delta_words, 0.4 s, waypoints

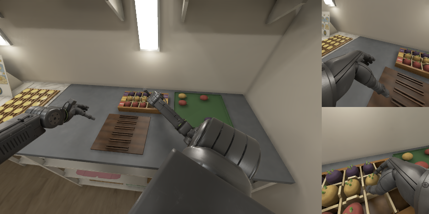R -57 557 633, -49 77 42, 67 3 74, 22, tips 13 14 104, 13 61 105, 6 38 53, -8 36 47, -18 35 43. L -347 439 395, 49 80 36, 66 -7 -75, 81, tips 13 10 103, 18 -89 104, 3 -90 105, -11 -90 102, -24 -88 86. Base. Head -54 45. Camera 1471, 0 71 70, 100 0 0

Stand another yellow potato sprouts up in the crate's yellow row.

R up 1 open 2t500498500i500502500m500500500r500499500l500499501 L near 1 B500500500
